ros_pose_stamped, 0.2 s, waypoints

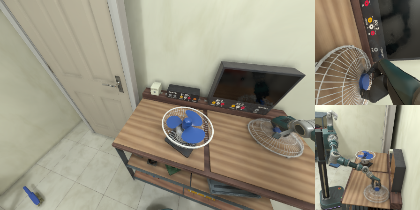R 387 -763 75, -6 -55 -83, 99 -11 0, 28, tips 14 17 124, 14 77 125, 6 44 68, -10 40 60, -21 40 55. Base. Camera 134 -18 594, 74 -10 -67, -14 -99 0
pose: {position: {x: 0.3866, y: -0.7629, z: 0.0746}, orientation: {x: 0.714, y: 0.639, z: -0.214, w: 0.192}}
gripper: {position: 0.0280}
thumb: {thumb_x: 0.0137, thumb_y: 0.0174, thumb_z: 0.1243}
index: {index_x: 0.0142, index_y: 0.0770, index_z: 0.1253}
middle: {middle_x: 0.0062, middle_y: 0.0438, middle_z: 0.0682}
ring: {ring_x: -0.0098, ring_y: 0.0400, ring_z: 0.0602}
little: {little_x: -0.0208, little_y: 0.0402, little_z: 0.0546}
base: {forward: 0.0000, left: 0.0000, turn_left: 0.000}

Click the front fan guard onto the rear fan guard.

pose: {position: {x: 0.3864, y: -0.7640, z: 0.0862}, orientation: {x: 0.699, y: 0.655, z: -0.209, w: 0.196}}
gripper: {position: 0.0134}
thumb: {thumb_x: 0.0154, thumb_y: 0.0298, thumb_z: 0.1223}
index: {index_x: 0.0157, index_y: 0.0650, index_z: 0.1234}
middle: {middle_x: 0.0062, middle_y: 0.0438, middle_z: 0.0652}
ring: {ring_x: -0.0098, ring_y: 0.0410, ring_z: 0.0572}
little: {little_x: -0.0208, little_y: 0.0402, little_z: 0.0526}
base: {forward: 0.0001, left: -0.0001, turn_left: 0.000}
